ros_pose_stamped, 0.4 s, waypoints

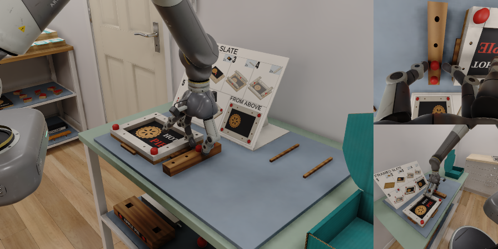R 556 205 61, -1 3 -100, -41 91 4, 32, tips 0 -29 176, 30 124 157, 0 26 178, -30 124 157. Base. Camera 298 -665 563, 22 87 -43, 96 -27 -4
pose: {position: {x: 0.5561, y: 0.2053, z: 0.0610}, orientation: {x: 0.211, y: -0.977, z: -0.018, w: 0.004}}
gripper: {position: 0.0321}
thumb: {thumb_x: 0.0000, thumb_y: -0.0291, thumb_z: 0.1760}
index: {index_x: 0.0303, index_y: 0.1242, index_z: 0.1572}
middle: {middle_x: 0.0000, middle_y: 0.0263, middle_z: 0.1777}
ring: {ring_x: -0.0303, ring_y: 0.1241, ring_z: 0.1571}
base: {forward: 0.0000, left: 0.0000, turn_left: 0.000}

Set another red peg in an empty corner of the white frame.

pose: {position: {x: 0.5560, y: 0.2053, z: 0.0610}, orientation: {x: 0.211, y: -0.977, z: -0.018, w: 0.004}}
gripper: {position: 0.0044}
thumb: {thumb_x: 0.0000, thumb_y: -0.0193, thumb_z: 0.1755}
index: {index_x: 0.0303, index_y: 0.1242, index_z: 0.1573}
middle: {middle_x: 0.0000, middle_y: 0.0167, middle_z: 0.1772}
ring: {ring_x: -0.0303, ring_y: 0.1239, ring_z: 0.1572}
base: {forward: 0.0001, left: 0.0000, turn_left: 0.000}
